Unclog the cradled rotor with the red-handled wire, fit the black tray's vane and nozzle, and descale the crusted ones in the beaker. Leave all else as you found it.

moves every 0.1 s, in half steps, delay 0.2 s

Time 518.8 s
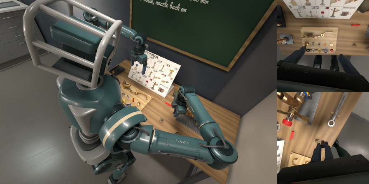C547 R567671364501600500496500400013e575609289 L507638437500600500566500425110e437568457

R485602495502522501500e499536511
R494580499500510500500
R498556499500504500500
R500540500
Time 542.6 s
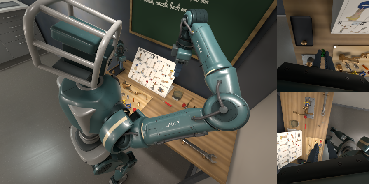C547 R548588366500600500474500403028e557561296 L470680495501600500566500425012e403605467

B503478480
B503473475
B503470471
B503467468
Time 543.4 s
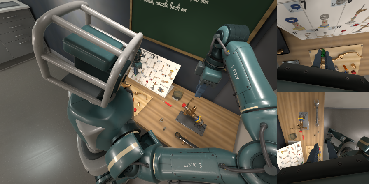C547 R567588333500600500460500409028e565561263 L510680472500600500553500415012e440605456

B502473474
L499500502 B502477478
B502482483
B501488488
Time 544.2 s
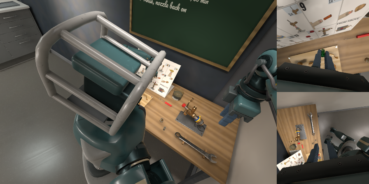C547 R576588310500600500450500413028e566561240 L534680454500600501544500410012e462605445

hold
hold
hold
L513482488
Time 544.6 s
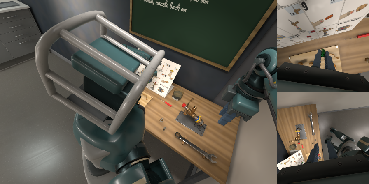C547 R576588310500600500450500413028e566561241 L534680455501600500544500410012e462605445

L527464473
L550456449
L573456427
L586458414
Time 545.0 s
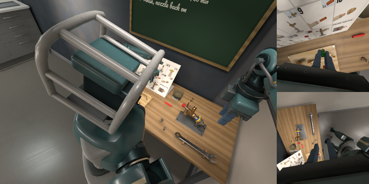C547 R576588310500600500450500413028e566561241 L538675451501600501544500410012e463604445

L591464409e595466481
L593468406
L593468406
L593472406
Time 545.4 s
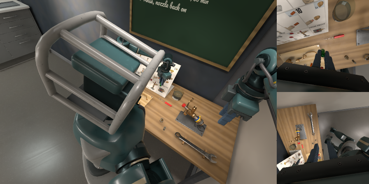C547 R576588310500600500450500413028e566561241 L557666432500600501544500410012e481598443

L594474407500502500500
L594474407e601484437
L594476407e598486426
L594478407e593494417
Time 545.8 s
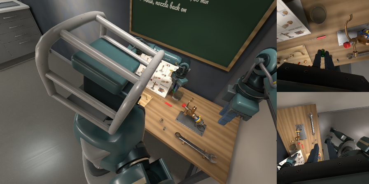C547 R576588310500600500450500413028e566561241 L577660411500600500543501410012e503594433

L593482406
L586488414
L573496427
L549512453
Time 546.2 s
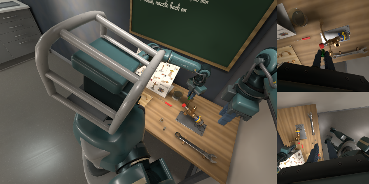C547 R576588310500600500450500413028e566561241 L600655388500600500543500410012e528594410

L524522479
L509518496498500499500
hold
hold
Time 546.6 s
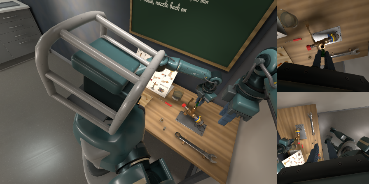C547 R576588310500600500450500413028e566561241 L607658382500600500543500410012e534598401

L498500499
hold
hold
hold
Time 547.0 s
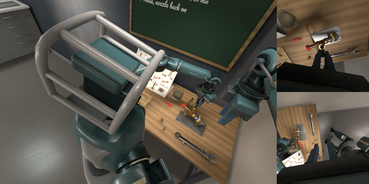C547 R576588310500600500450500413028e566561241 L607658381500600500543500410012e534598401

L501502503
L500504504
L500508504502500501500
L500508504
L501508503
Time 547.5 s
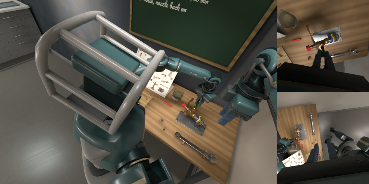C547 R576588310500600500450500413028e566561241 L607659382500600500543500410012e534598401

L501508503
L500510500
L500512500
L500512500
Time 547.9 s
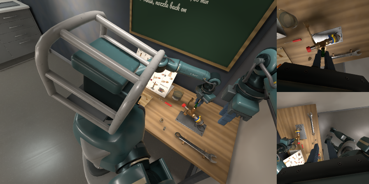C547 R576588310500600500450500413028e566561241 L607661383500600500543500410012e534599401

L500510500
L500510500
L500512500
L500512500
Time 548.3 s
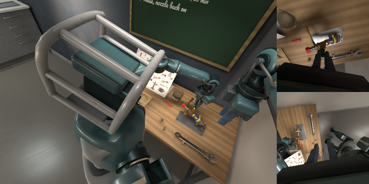C547 R576588310500600500450500413028e566561241 L607663383500600500543500410012e535600401

L500512500
L500512500
L500512500
L500510500
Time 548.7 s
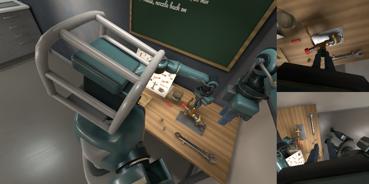C547 R576588310500600500450500413028e566561241 L607666383500600500543500410012e535601401

L500510500
L500510500
hold
hold
